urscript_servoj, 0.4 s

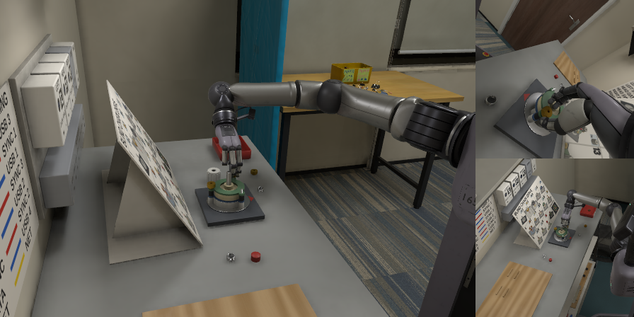R joints 109 93 71 67 -47 -93 -93, 369 -480 80, 5 12 -99, 37 92 13, 26, tips 13 20 104, 20 59 105, 5 58 105, -8 34 55. Torso joints 657. Base. Camera 872 263 546, -51 -74 -43, -83 56 4
servoj([1.9097, 1.6186, 1.2336, 1.1633, -0.8117, -1.6157, -1.6249])
rq_move(172)
set_thumb([0.013, 0.020, 0.104])
set_index([0.020, 0.059, 0.105])
set_middle([0.005, 0.058, 0.105])
set_ring([-0.008, 0.034, 0.055])
set_torso([0.657])
set_base([0.000, 0.000, 0.0000])

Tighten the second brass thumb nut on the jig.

servoj([1.8788, 1.4959, 1.1853, 1.0175, -0.7727, -1.7554, -1.8440])
rq_move(171)
set_thumb([0.013, 0.019, 0.105])
set_middle([0.005, 0.059, 0.105])
set_base([0.000, 0.000, -0.0002])
